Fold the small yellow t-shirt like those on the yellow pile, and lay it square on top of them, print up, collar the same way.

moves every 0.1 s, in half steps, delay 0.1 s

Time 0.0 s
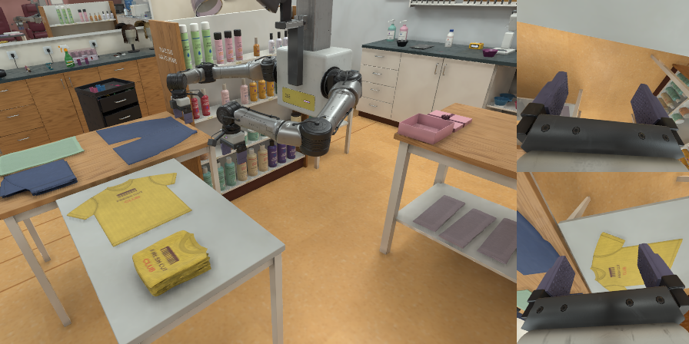C530 R403639618500600500563500423094e422604697 L469648532500600500437500577094e542611495

hold
B505500498
B519500493
B534500487
B543500484
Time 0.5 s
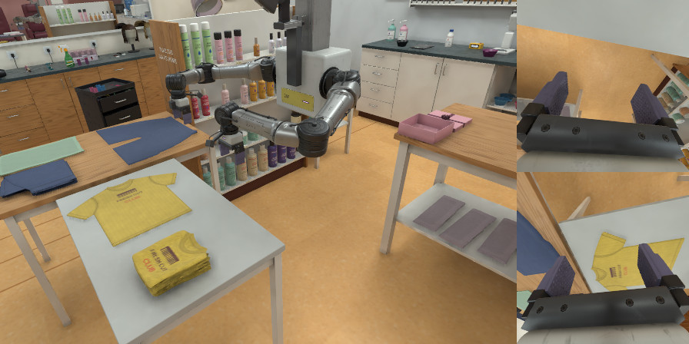C530 R400640618500600500562500422094e420604697 L466648531500600500438500578094e539611494

B541501485
B527501490
hold
hold
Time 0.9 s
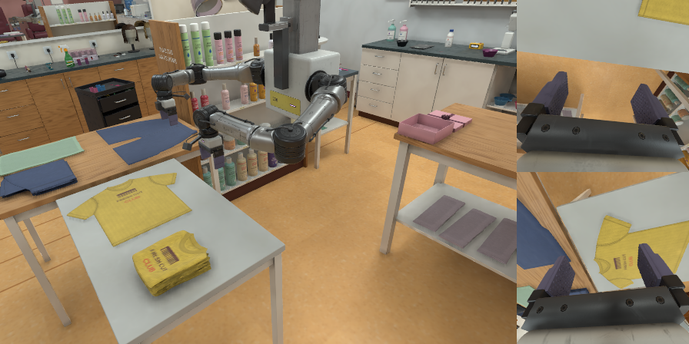C530 R387639613500600500559500420094e411604692 L449647524500600500441500580094e521611484

hold
hold
hold
hold
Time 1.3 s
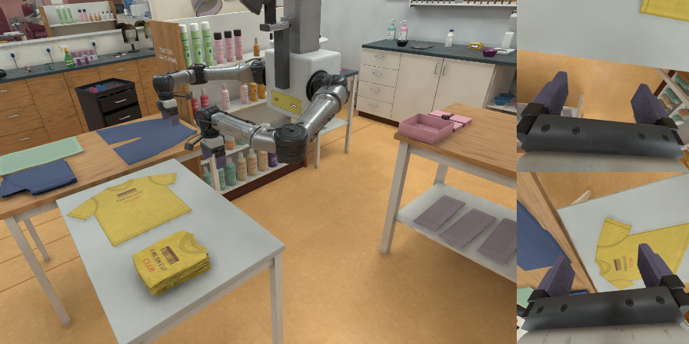C530 R388639614500600500560500420094e411604692 L451648525500600500440500580094e521611485

hold
hold
hold
R485504493500486500500 L484502499500514500500
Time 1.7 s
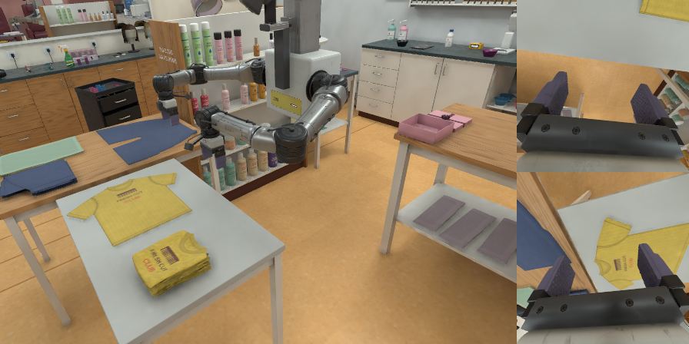C530 R388639614500600500560500420094e411604692 L451648525500600500440500580094e521611485

R470508487500470500495 L470504497500528500495
R461510483500462500500 L460504495500536500500
R461510483500462500492 L460502495500536500492
R463512484500462500500 L462504496500536500500
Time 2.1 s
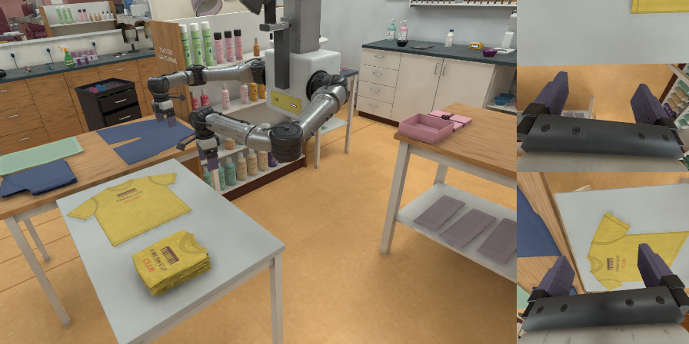C530 R381641611500600500577500436094e410605687 L444648524500600500460500592086e516611488

R465512484500462500500 L462504496500534500500
R463512484500462502500 L460504495500534502500
R463510484500464502495 L460504495500534502495
R463510484500464500500 L462504496500536500500
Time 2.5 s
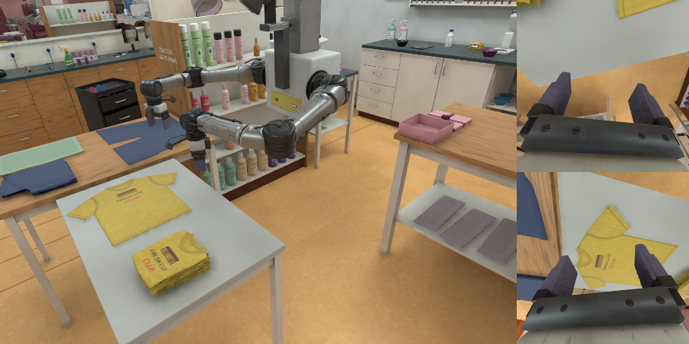C530 R375643608500600500590500456082e408606683 L437649523500600500481500598082e512610491

R463510484500462500500 L462504498500536500500
R463510484500462502500 L462504496500534500500
R462510486500462502495 L462504496500534502495
R463510484500462500500 L460504495500536502500
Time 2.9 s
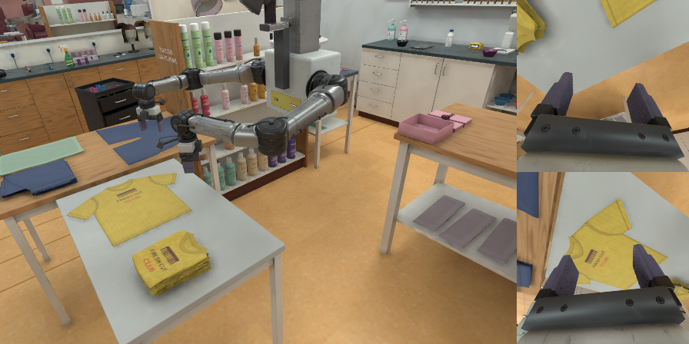C530 R367646605500600500598500481077e407607677 L429650523500600500506500600077e506609495

R463510484500464500500 L460504495500536500500
R463510484500464500500 L462504498500536500500
R462512486500462502495e495496466 L462504498500534500495
R463512484500462502500e494490462 L462504496498534502500
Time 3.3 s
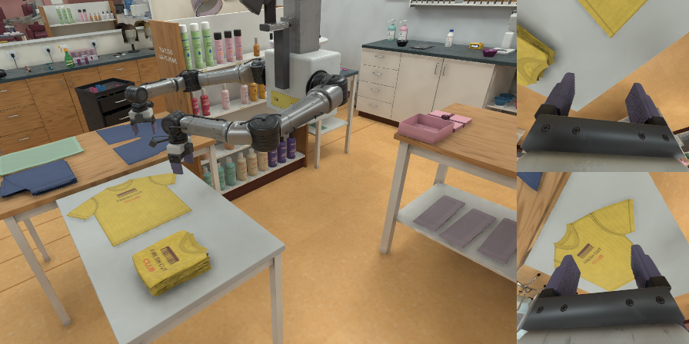C530 R359648602500600500600500508072e406607670 L421651522500600501531499595072e500608501

R463510484500462500500e497496458 L462504496500536502500
R463510484500464500500e497498456 L462504496500536500500
R463510484500462500495 L462504496500534500495
R463510484500462502500 L462504498500534500500
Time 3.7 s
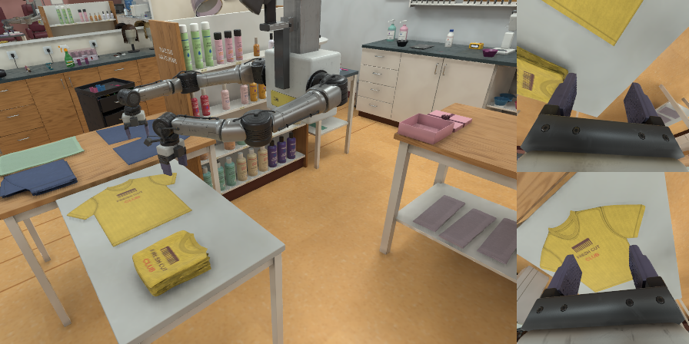C530 R352650598500600500594500534067e405606661 L413652521500600500554499584067e494607508

R463510484500462502500 L460502495500536502500
R463512484500464500500 L460504495500536502500
R465510484500466500500 L464504496498532500500
R478506489500478502500 L478502499498520500500
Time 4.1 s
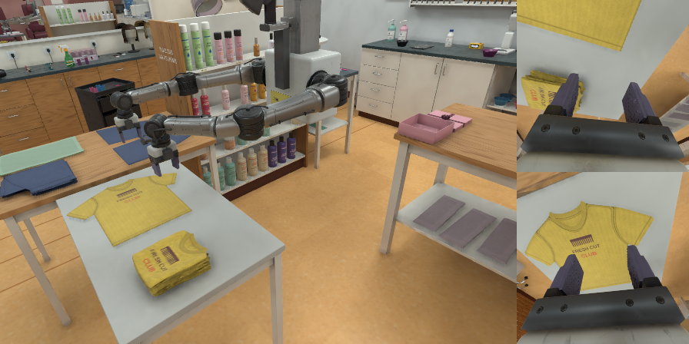C530 R344652595501600500582499558066e405606650 L405653520500600501573500568066e487605518

R492502498500490502497 L490500500500508500497
R500502502500498500497 L500500498500502500497
R500502500500500500497 L500500500500500500497
hold
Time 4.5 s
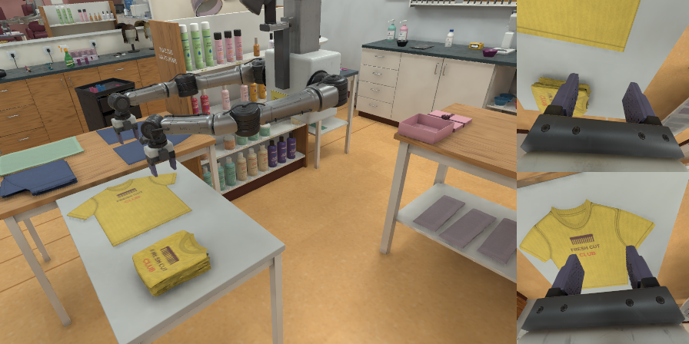C530 R342653594500600500577500564063e406605645 L403653520501600500578499563063e484604524

R500498500 L500500500
hold
hold
hold
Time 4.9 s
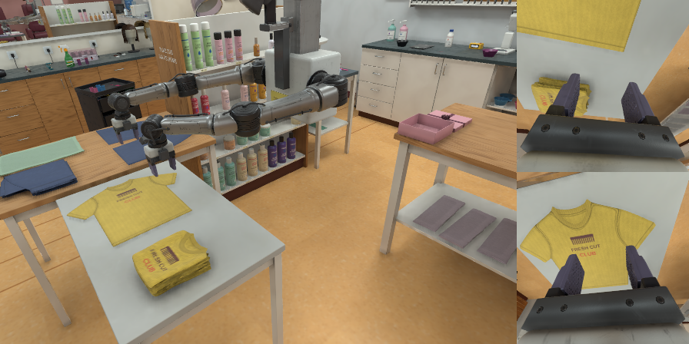C530 R342653594500600500577500564063e406605645 L403653520500600500577500563063e484604524

hold
R500506500 L500506500
R500516500e500514498 L500516500e501512496
R500530500e500528498 L500530500e501526496
R502540500e500542498 L500540498e500540498
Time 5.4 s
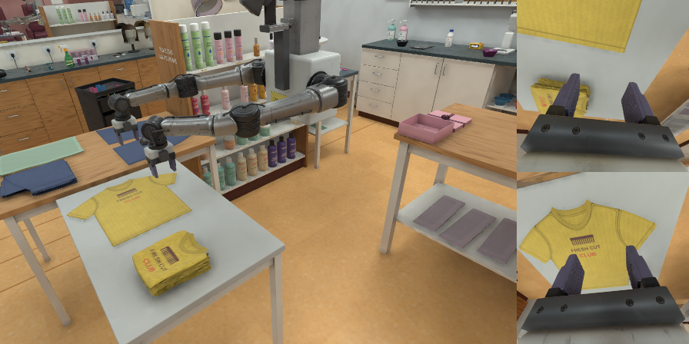C530 R342655594500600500577500563063e406606645 L402655520500600500577500563063e484605523

R502546500e500546498 L500546500e500546500
R500558500e500552498 L500558502e500552500
R500556500e500550498 L500556502e500552500
R500552500e500550498 L500552500e500550500
